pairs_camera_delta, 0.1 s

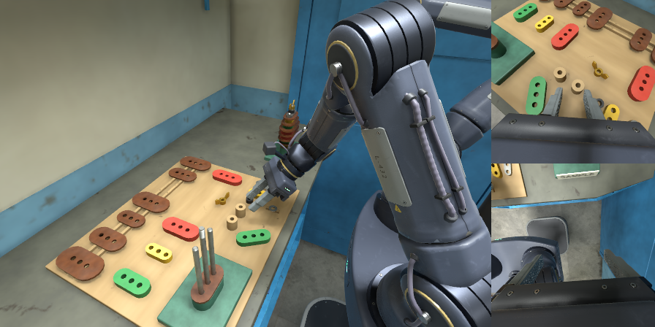R 389 -195 742, -2 83 56, 42 -50 76, 110. L 19 98 682, -67 65 35, -12 -56 82, 38. Base. Camera 534, 2 -83 -56

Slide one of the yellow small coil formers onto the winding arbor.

R: rotation rx=+0.0 ry=+0.0 rz=+0.0 | L: position x=+12 y=-15 z=+28 rotation rx=+0.1 ry=+7.1 rz=+5.5 | base forward=+0 left=+0 turn_left=+0.0
